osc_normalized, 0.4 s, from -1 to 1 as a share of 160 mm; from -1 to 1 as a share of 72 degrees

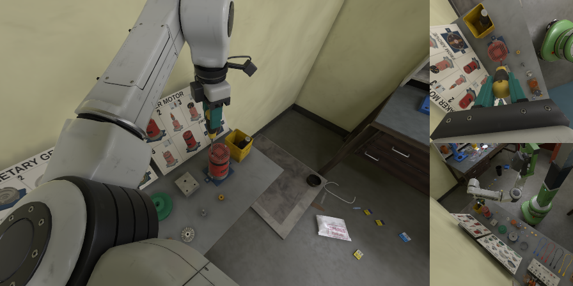R 833 162 354, 0 0 -100, -94 -34 1, 31. Base. Head -6 52. Camera 517 187 652, 61 -6 -79, -10 -99 0

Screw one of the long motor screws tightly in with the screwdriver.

[0.002, -0.004, -0.068, 0.000, 0.000, 0.000, 0.54, 0.000, 0.000, 0.000, 0.000, 0.000]
